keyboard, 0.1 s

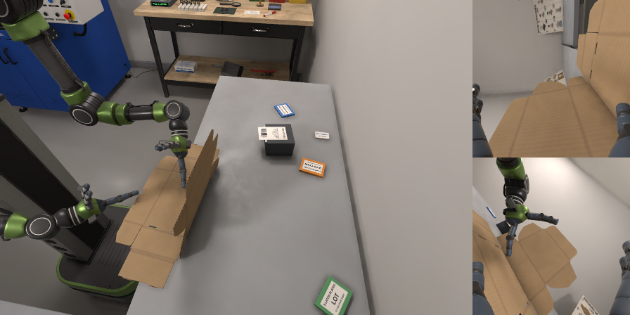R -376 638 425, 83 -46 31, -27 -82 -50, 126, tips 0 -103 127, 12 101 129, -12 101 129. L -208 621 485, -2 -1 -100, 18 98 -1, 126, tips 0 100 129, 12 -101 129, -12 -101 129. Base. Camera 753, 0 75 66, 100 0 0

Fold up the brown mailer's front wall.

R> d2 f9 s1 L> f5 s8 i3 e1
